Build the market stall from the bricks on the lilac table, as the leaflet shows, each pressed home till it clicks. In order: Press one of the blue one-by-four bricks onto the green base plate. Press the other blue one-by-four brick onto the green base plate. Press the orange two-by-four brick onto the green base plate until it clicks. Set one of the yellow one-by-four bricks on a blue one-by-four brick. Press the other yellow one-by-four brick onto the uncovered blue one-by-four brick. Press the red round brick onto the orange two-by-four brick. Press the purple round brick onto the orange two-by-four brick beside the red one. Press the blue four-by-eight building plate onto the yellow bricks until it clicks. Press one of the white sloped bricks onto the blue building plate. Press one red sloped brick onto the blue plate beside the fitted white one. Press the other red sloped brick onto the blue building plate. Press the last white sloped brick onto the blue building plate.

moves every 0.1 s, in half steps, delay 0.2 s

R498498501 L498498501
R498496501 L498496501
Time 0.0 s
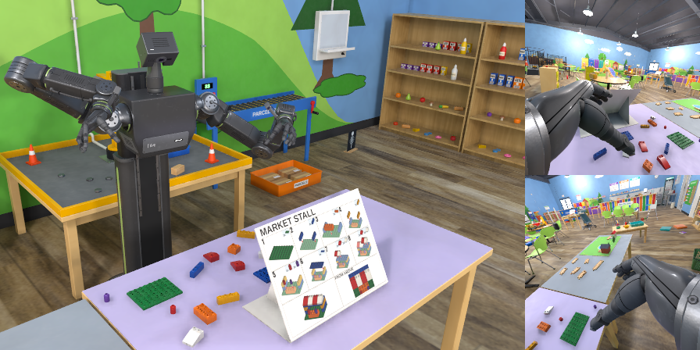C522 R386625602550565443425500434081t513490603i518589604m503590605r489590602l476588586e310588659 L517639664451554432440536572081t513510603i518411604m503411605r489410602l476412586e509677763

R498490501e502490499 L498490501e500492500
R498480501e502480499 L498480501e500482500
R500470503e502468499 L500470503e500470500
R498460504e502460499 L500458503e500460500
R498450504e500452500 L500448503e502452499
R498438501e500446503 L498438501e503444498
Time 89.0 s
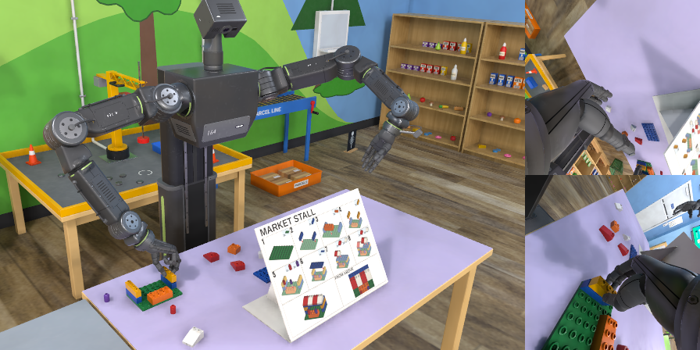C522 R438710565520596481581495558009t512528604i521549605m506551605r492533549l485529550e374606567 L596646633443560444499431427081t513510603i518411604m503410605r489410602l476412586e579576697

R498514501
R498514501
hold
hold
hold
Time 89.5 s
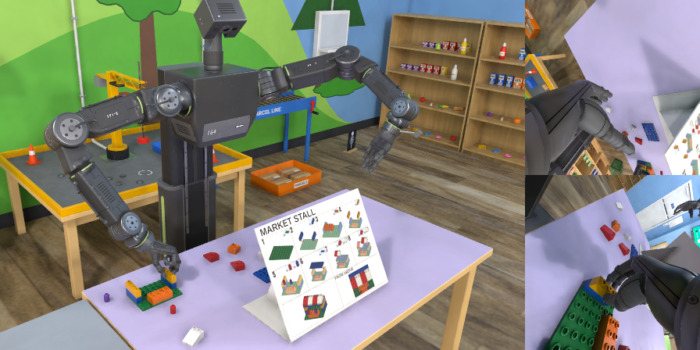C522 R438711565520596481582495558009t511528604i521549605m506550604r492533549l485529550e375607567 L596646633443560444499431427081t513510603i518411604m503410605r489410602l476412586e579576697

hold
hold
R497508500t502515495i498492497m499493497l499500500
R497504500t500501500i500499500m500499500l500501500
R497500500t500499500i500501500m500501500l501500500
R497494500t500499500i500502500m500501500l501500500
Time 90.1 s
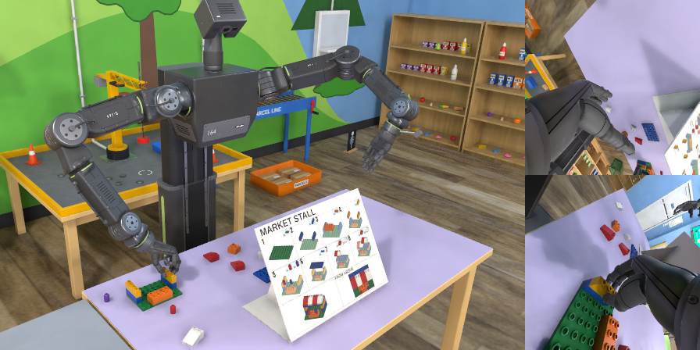C522 R438711565520596481582495558010t511527604i521549605m506551604r492533549l484529550e374607567 L596646633443560444499431427081t513510603i518411604m503410605r489410602l476412586e579576697

R499472498500502500500t500499500i500502500m500502500
R500448497503506500500t500498500i500502500m500502500
R503440488508518504500t501492500i500509500m500509500r500500503l500501500
R508448480513530508500t501493500i499508500m500507500l499502501
R510464473517538510500i499507500m499505500r500499503
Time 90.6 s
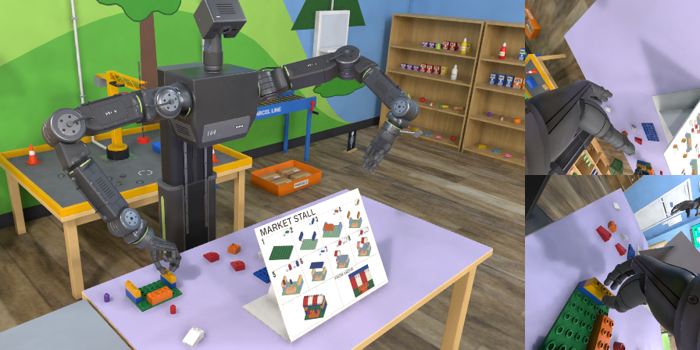C522 R438706564519596481583495556016t511524604i521552605m506554605r492533549l484529550e374604568 L595646632443560444499431427081t513510603i518411604m503410605r489410602l476412586e578576697

R509476469519542509500i499503500r499501503l500501500
R508486467519544509500r499501503l500501500
R508492467520544508500r500501503
R509494469522544506500r500500502l500501500
R508496467521544505500
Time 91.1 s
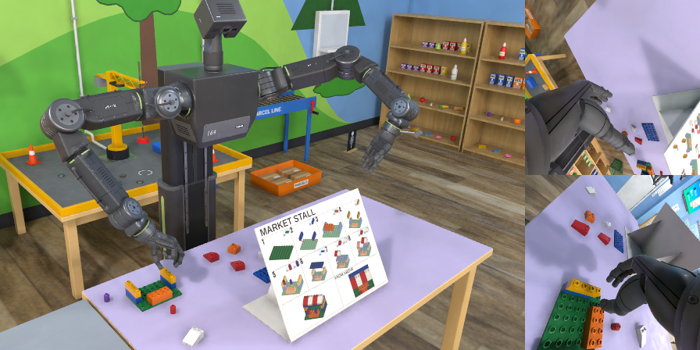C522 R439700558507599491596496528030t512518604i520560605m505560605r492534554l483531551e373598568 L596646632443560444499431427081t513510603i518411604m503410605r489410602l476412586e578576697

R508496467522544504500r500500501
R508496467521544502500
R508498467523544501500
R508498467522544499500l500501499
R507500468522542499500
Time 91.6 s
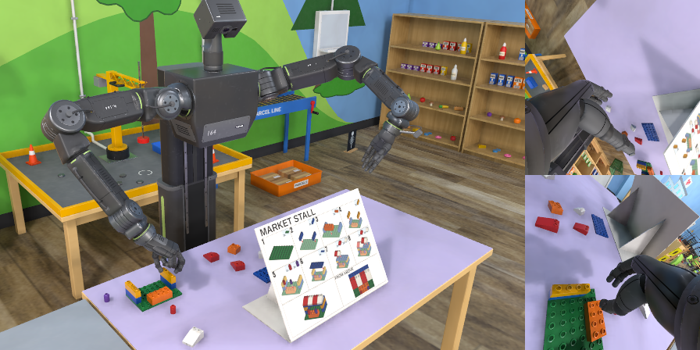C522 R441699552503600504600497499030t512518604i520561605m505560605r492534555l482532551e374599567 L596646632443560444499431427081t513510603i518411604m503410605r489410602l476412586e578576697

R505500466520542498500
R505502466521542495500
R505504466521544495500
R507504468520544493500
R504504468520544493500
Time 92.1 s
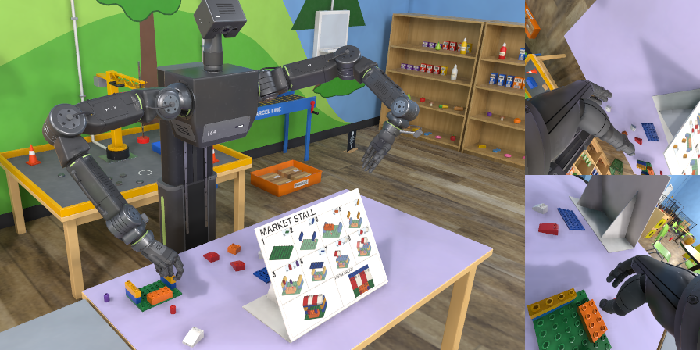C522 R443700545508598518595498469030t512518604i520561605m505560605r492534555l482533550e374602567 L596646632443560444499431427081t513510603i518411604m503410605r489410602l476412586e578576697

R504504468520542490500
R504506468519542489500
R505508469518542487500
R503510470516542488500e496532508
R502520472515542487500e493546515
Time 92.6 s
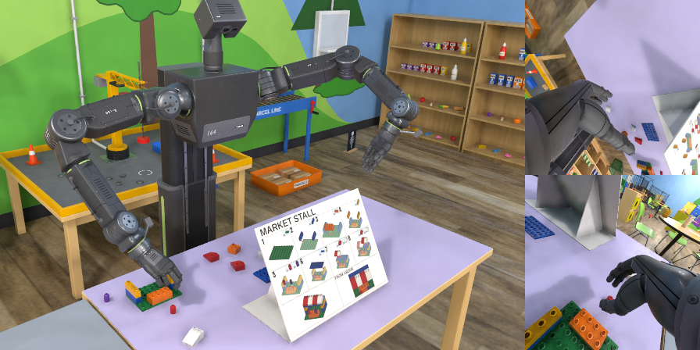C522 R445701538523593528579499439030t512518604i520561605m505560605r492534555l482533550e375606567 L596646632443560444499431427081t513510603i518411604m503410605r489410602l476412586e578576697

R500530473515540487500e491558521
R499540478509532489500
R499544488505518494500
R498534497
R500520500
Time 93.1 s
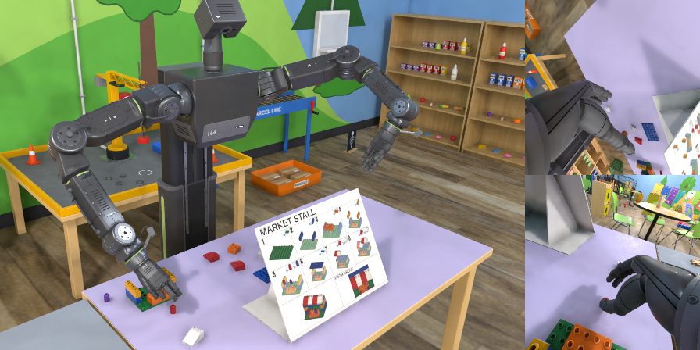C522 R446706533536588529563500422030t512518604i520561605m505560605r492534555l482533550e374614569 L595646632443560444499431427081t513510603i518411604m503410605r489410602l476412586e578576697

hold
hold
hold
hold
R498514504
R498530504
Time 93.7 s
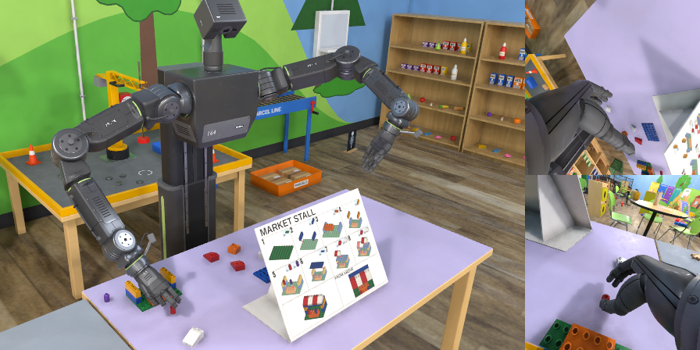C522 R446710532537588529561500421030t512518604i520561605m505560605r492534555l482533550e375619571 L596646632443560444499431427081t513510603i518411604m503410605r489410602l476412586e578576697

R498540504498502501500e506544515
R500538503
R498526504
hold
hold
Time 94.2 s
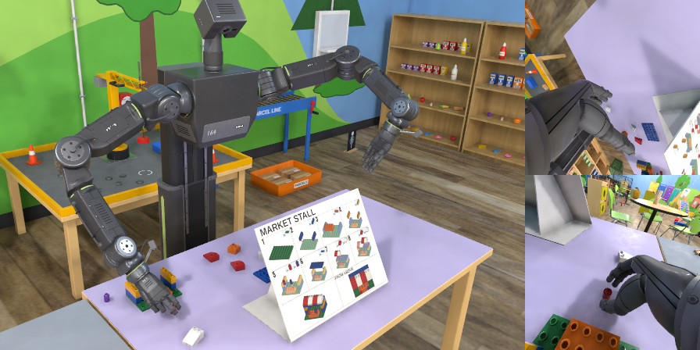C522 R446716533537588529561500421030t512518604i520561605m505560605r492534555l482533550e375625572 L596646632443560444499431427081t513510603i518411604m503410605r489410602l476412586e578576697

R500500503
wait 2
Rt501505500i500495500m500495500
Rt501510500i500490500m500490500
Rt501504500i499499500m500499500
Rt500499500i500499500m500499500
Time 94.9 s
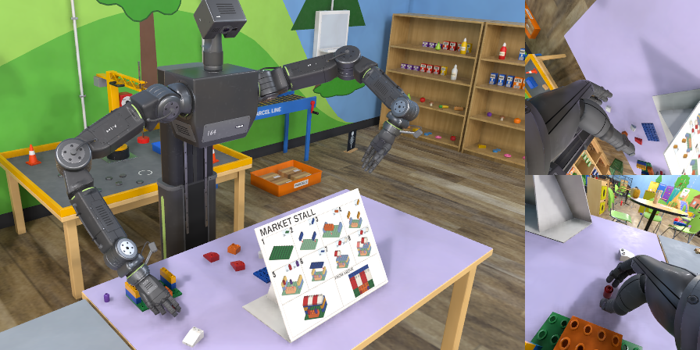C522 R446717533537588528561500420026t512520604i520558605m505558605r492534555l482533550e376627573 L596646632443560444499431427081t513510603i518411604m503410605r489410602l476412586e578576697

Rt500502500i500497500m500497500
Rm500496500
Rm500496500
Rt499500500i500499500m500499500
Rt500505499i499497499m500497499r500500499l500500499
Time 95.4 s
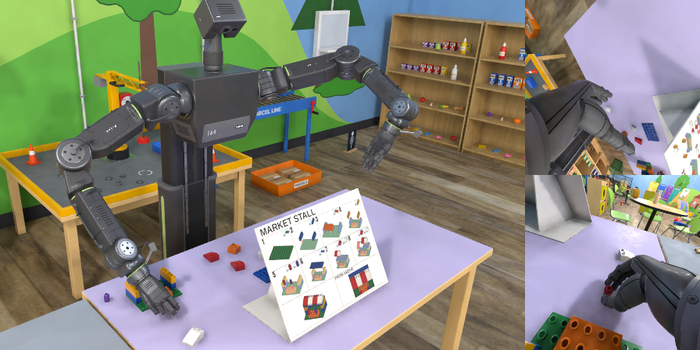C522 R446717533537588528561500420013t513526604i520552605m505552605r492534555l482533550e376627573 L596646632443560444499431427081t513510603i518411604m503410605r489410602l476412586e578576697

Rt501511497i499494498m500495498r500500497l500500498
Rt501514495i499493497m500493497
Rt501513496i499493498l501500498
Rr500500498l501500498
Rr500500498
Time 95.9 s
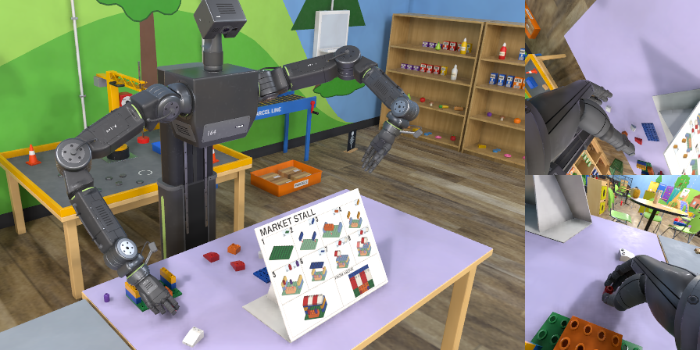C522 R446717533537588528561500420009t513528604i520550605m506550605r492534553l482533548e376627573 L596646632443560444499431427081t513510603i518411604m503410605r489410602l476412586e578576697

Rr500500498l500500498
Rr500500498l500500498
hold
Rr500500498l500500498
Rl501499502
Rl501500502
hold
Rl501499502
hold
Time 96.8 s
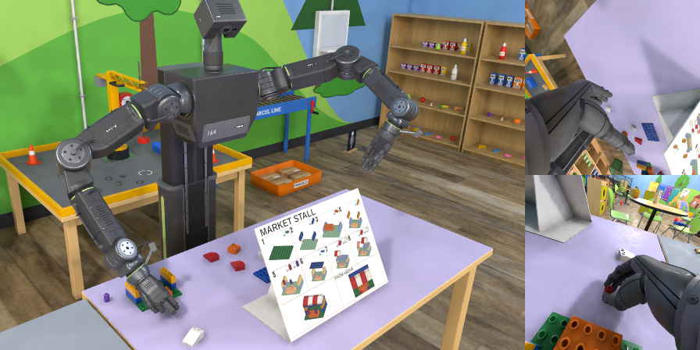C522 R446717533537588528561500420009t513528604i520550605m506550605r492534549l483532546e376627573 L596646632443560444499431427081t513510603i518411604m503410605r489410602l476412586e578576697

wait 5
R498472501
R495446504e484454495
R483432510498498501500e473438500
R467436519497496502500
R456444527494494502500
R438462537494492502500e450468551
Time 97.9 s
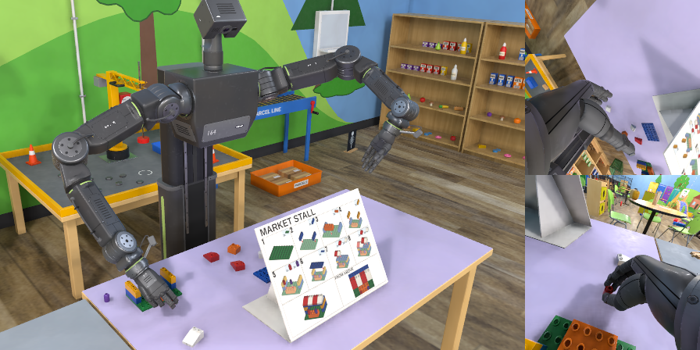C522 R445711533537589528560500420009t513528604i520550605m506550605r492534549l483531548e373621573 L596646632443560444499431427081t513510603i518411604m503410605r489410602l476412586e579576697

R423482543492492503500e445494574
R431510535492494503500e457522573
R454528521e479536550
R480528510e496534522
R495518504e501520509
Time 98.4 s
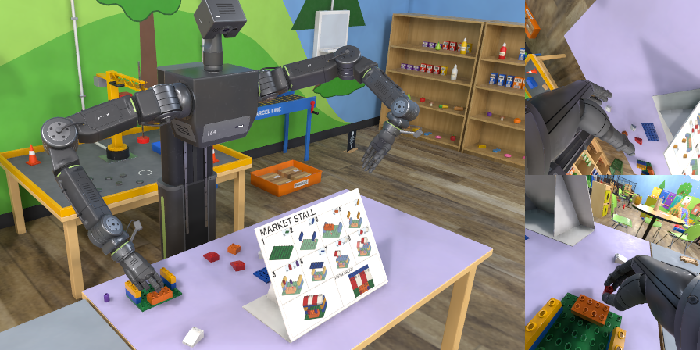C522 R432705540534591525564497423009t513528604i520550605m506550605r492534549l483531548e363617585 L595646633443560444499431427081t513510603i518411604m503410605r489410602l476412586e579576697

hold
hold
hold
hold
hold
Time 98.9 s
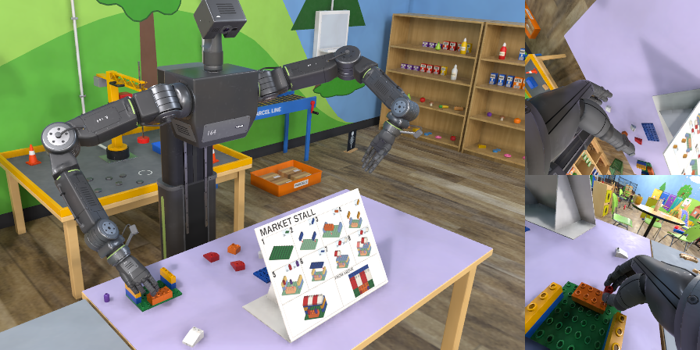C522 R431708541533591525565497424009t513528604i520550605m506550605r492534549l483531548e363620586 L596646632443560444499431427081t513510603i518411604m503410605r489410602l476412586e579576697

R500502500501500502500
hold
R502504499
R500504500
R498506501
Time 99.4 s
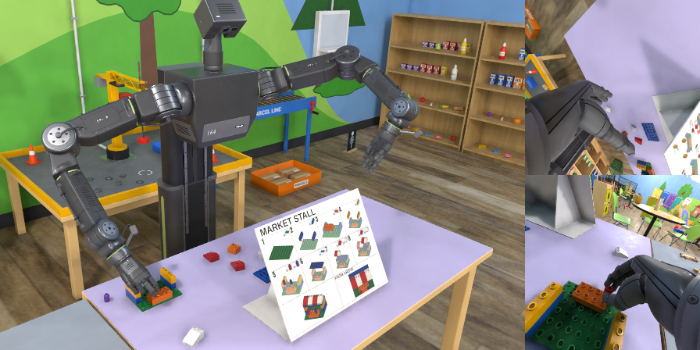C522 R431709541533591525565498424009t513528604i520550605m506550605r492534549l483531548e363620585 L596646632443560444499431427081t513510603i518411604m503410605r489410602l476412586e579576697

R498504501
R498504501
R500506503
R500508503
R500508503
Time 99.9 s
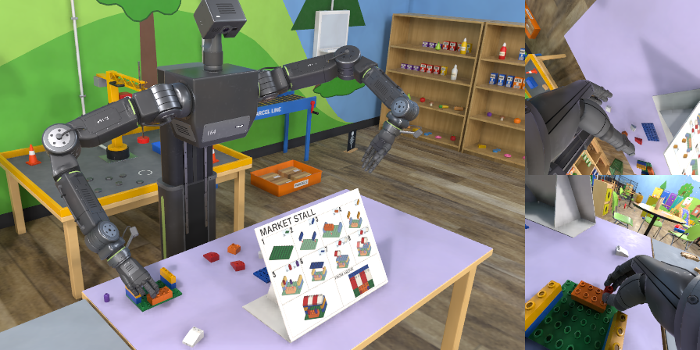C522 R431710540533591525565498424009t513528604i520550605m506550605r492534549l483531548e364621585 L595646632443560444499431427081t513510603i518411604m503410605r489410602l476412586e579576697

hold
hold
hold
Rt501509497i499495498m500495498l500499501
R498498501t500503499i500498499m500498499
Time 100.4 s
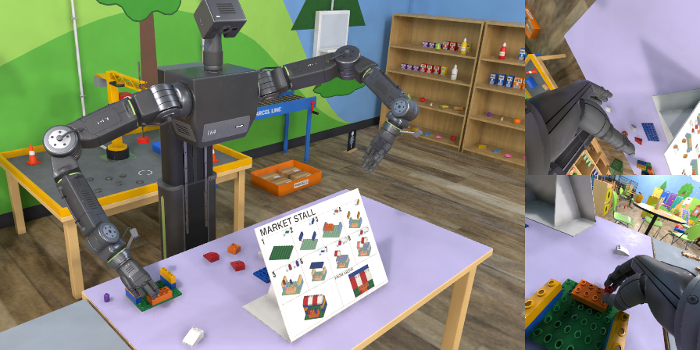C522 R431711540533591525565498424009t513528604i520550605m506550605r492534549l483531548e364622586 L596646632443560444499431427081t513510603i518411604m503410605r489410602l476412586e579576697

Rt500499500i500501500m500501500l500501500
R498494501t500499500i500501500l500501499
R498480501t500498500i500502500m500502500
R498462504t500498500i500502500m500503500
R497454512t500494500i500507500m500506500r500500501l501500501
R492458523i500507500m500507500r500500503l500500501e481470518
R490482527r500499503l500501502e482494530
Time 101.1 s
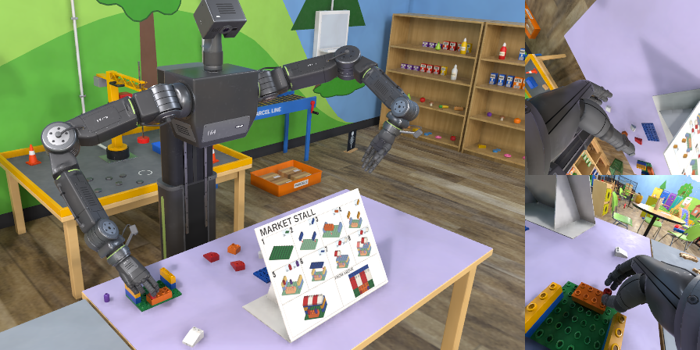C522 R431707541533591525564498424015t513525604i521553605m506553605r492534549l483531547e363619585 L595646632443560444499431427081t513510603i518411604m503410605r489410602l476412586e579576697

R487504527t500497500r500499503e488514531
R491518519i499501500e495522521
R495520511r500500502e501522512
R499516506
R498512504t500500501m499500501
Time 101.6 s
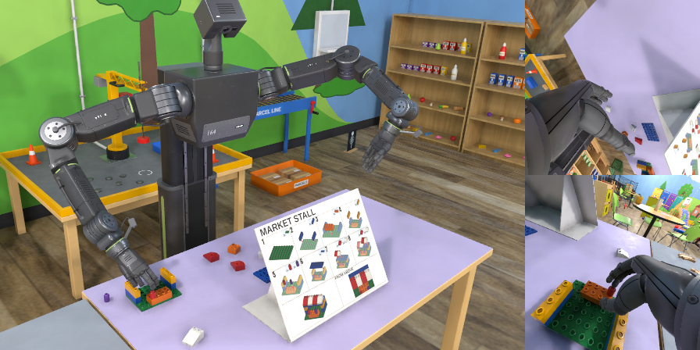C522 R429706545533591525565498424027t513519604i520559605m506559605r492533553l482532549e361617590 L595646632443560444499431427081t513510603i518411604m503410605r489410602l476412586e579576697

Rm499501502r499500501
hold
R498504504m499501503r500500501
R498498504m498501503r500501501
R497488502
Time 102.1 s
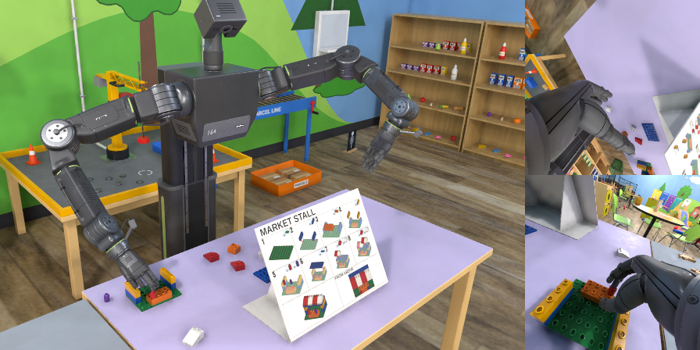C522 R430706545533591524565497424027t512519605i520559605m506559603r492533554l482532550e361619591 L596646633443560444499431427081t513510603i518411604m503410605r489410602l476412586e579576697

R497480502m498502503r500501501
R498482501
Rm501500500
R500494503m501499498
Rm501499498
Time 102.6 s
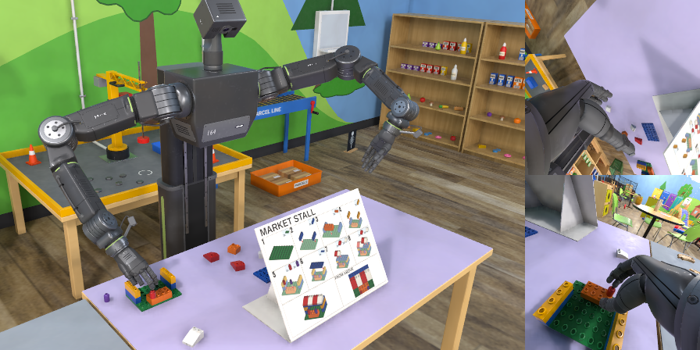C522 R429704545533591525565498424028t512519605i520559605m504561607r492534555l482532550e360617591 L595646632443560444499431427081t513510603i518411604m503410605r489410602l476412586e579576697

hold
hold
R498494501t500499500i500501500m500501500e498502504
R500486503e495504514
R500464503500498500500e486514539
R497446502497496502500e484520556
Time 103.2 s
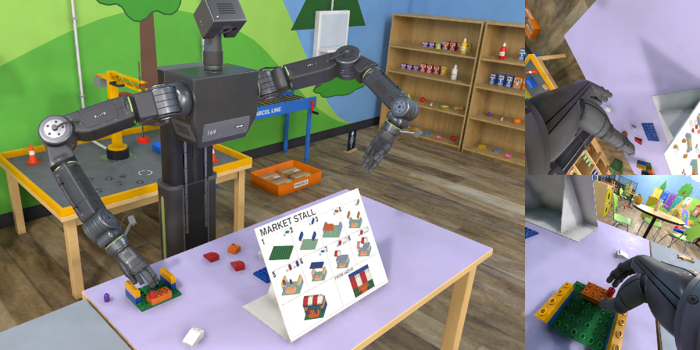C522 R429703545533591525565498424029t512519605i520560605m505560605r492534555l482532550e360616591 L595646632443560444499431427081t513510603i518411604m503410605r489410602l476412586e579576697

R484446502491492511500e482524567
R470458502482488520500e486520562
R460478502477484526500e490518551
R457496502474482529500e492512543
R455508503472480530500e495514538
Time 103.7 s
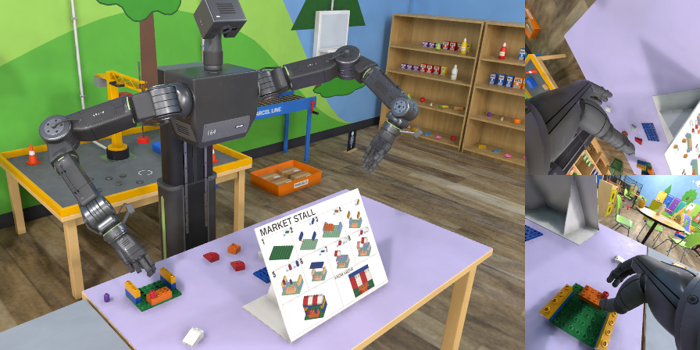C522 R426695545525594521569498427030t512518605i520560605m505561605r492534555l482532550e357619601 L595646632443560444499431427081t513510603i518411604m503410605r489410602l476412586e579576697

R456512504471478528500e498518541
R456512504470478527500e500524547
R456512504469478525500e501528553
R456514504467480526500e504530556
R455514506466480525500e508532559
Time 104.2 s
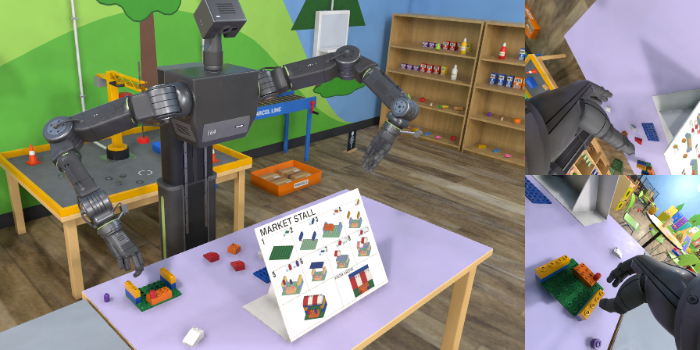C522 R417696545504600504579499438030t512518605i520560605m505561605r492534555l482532550e356623610 L596646632443560444499431427081t513510603i518411604m503410605r489410602l476412586e579576697

R454516504466480525500e510532562
R454516504466480522500e513532562
R454516504466480522500e516532563
R455520506465480520500e517530562
R455530506467482519500e520530555
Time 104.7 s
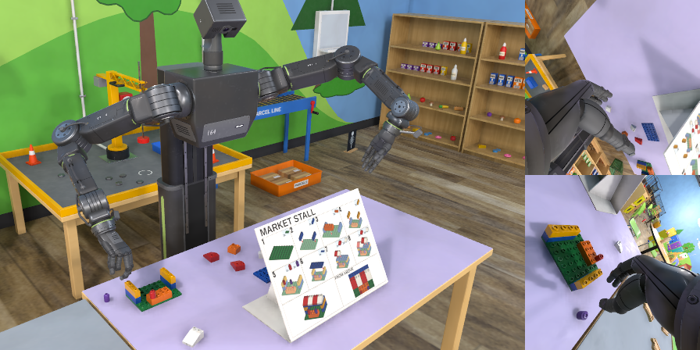C522 R407699545488597479587500451030t512518605i520560605m505561605r492534555l482532550e357629623 L596646632443560444499431427081t513510603i518411604m503410605r489410602l476412586e579576697

R461542504469484515500e521532546
R472548503478490511500e526540533
R485548503487494507500e529544523
R494534502e523534515
hold
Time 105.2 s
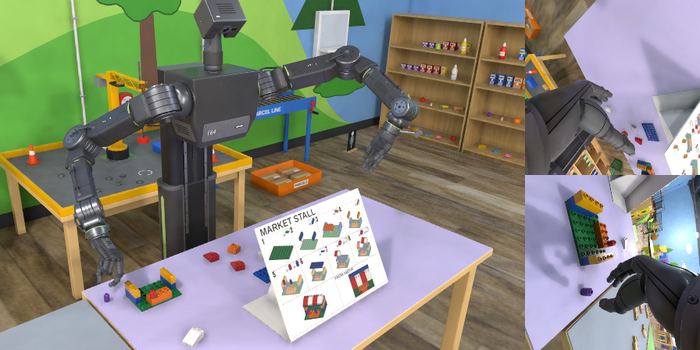C522 R399706545482589459592501461030t512518605i520560605m505561605r492534555l482532550e361636633 L596646632443560444499431427081t513510603i518411604m503410605r489410602l476412586e579576697

hold
hold
hold
R498516501e512516503
R498532501e522530506
R498542501499500498500e524534502
